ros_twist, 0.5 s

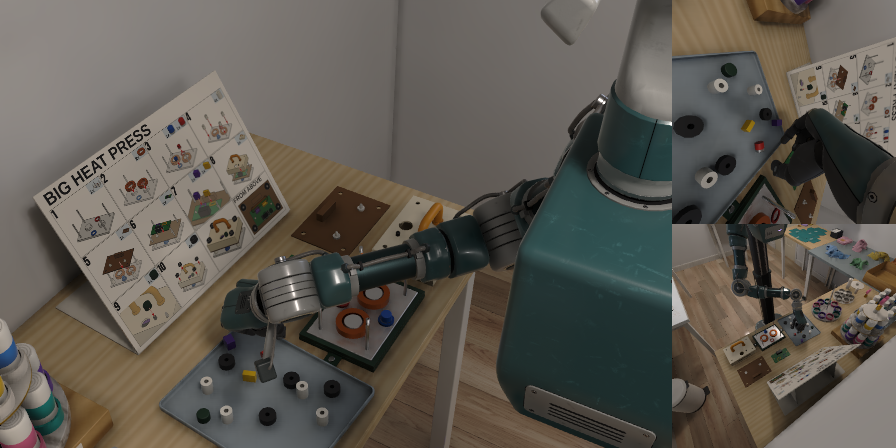R 517 -132 69, -4 -48 -87, 97 19 -14, 17, tips 15 24 124, 15 70 125, 6 43 74, -10 40 66, -21 39 60. Base. Camera 27 541 1024, 35 -66 -66, -88 -47 -1

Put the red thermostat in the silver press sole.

twist: {linear: {x: 0.002, y: 0.002, z: -0.015}, angular: {x: -0.32, y: -0.12, z: -0.61}}
gripper: {position: 0.017}
thumb: {thumb_x: 0.000, thumb_y: 0.000, thumb_z: 0.000}
index: {index_x: 0.000, index_y: 0.000, index_z: 0.000}
middle: {middle_x: 0.000, middle_y: 0.000, middle_z: 0.000}
ring: {ring_x: 0.000, ring_y: 0.000, ring_z: 0.000}
little: {little_x: 0.000, little_y: 0.000, little_z: 0.000}
cmd_vel: {linear: {x: 0.000, y: 0.000}, angular: {z: 0.000}}
